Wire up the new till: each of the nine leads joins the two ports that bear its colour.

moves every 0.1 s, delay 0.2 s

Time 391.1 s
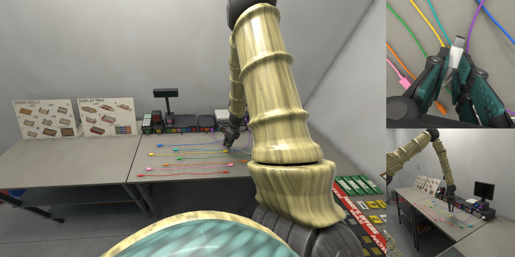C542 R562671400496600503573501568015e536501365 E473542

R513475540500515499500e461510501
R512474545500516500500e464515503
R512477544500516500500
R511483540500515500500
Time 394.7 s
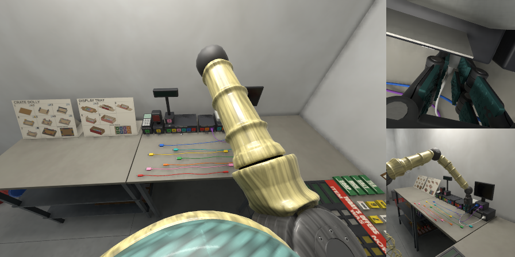C542 R575681445500600505600500505015e517537380 E473542

R500499497500500500510
hold
hold
R499499500
R500496497
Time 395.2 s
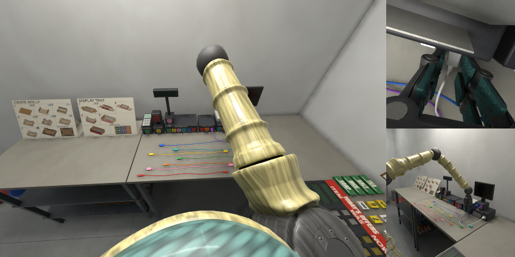C542 R575681445500600505600500505025e517537381 E473542

R500490490
R501479483500502500500
R501467479500506500503e490472486
R500457482500512500508e482472483
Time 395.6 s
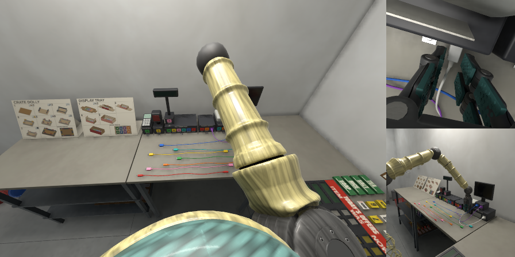C542 R575678442500600505600500504025e517531378 E473542

R499452490499519500500e475478482
R501456496499522500504e476485485
R504467497500519500500e483490489
R513481491500517500504
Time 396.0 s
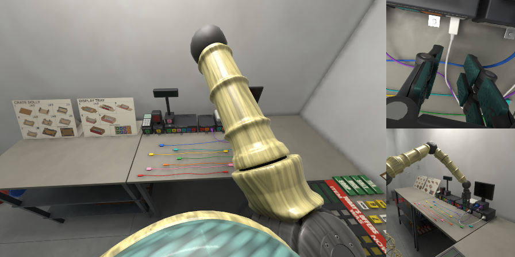C542 R576659436501600505598500483036e509521371 E473542

R525492483499518500500
R535499476499522500507e510501504
R543503471500526500500e513504507
R546506468500529500507e517507509
